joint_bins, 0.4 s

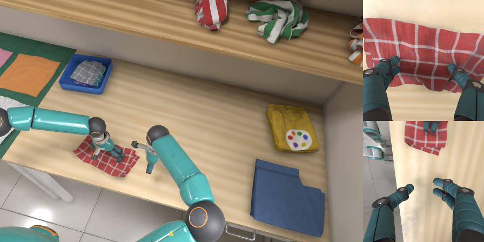R joints 143 81 -118 106 117 -66 40, 506 -242 915, 3 14 -99, 100 5 4, 39, tips 0 -29 146, 12 28 147, -12 27 146. L joints 132 29 -113 78 117 -60 -30, 535 -29 797, 0 -2 -100, 10 99 -2, 99, tips 0 60 145, 12 -56 147, -12 -57 147. Torso joints 380. Base. Camera 141 -401 1842, 53 8 -84, 25 -97 6

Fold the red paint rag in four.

128 128 128 128 128 128 128 79 128 128 128 128 128 128 128 128 128 128 128 128 128 128 128 128 224 128 130 128 128 124 128 128 126 127 128 128 128 128
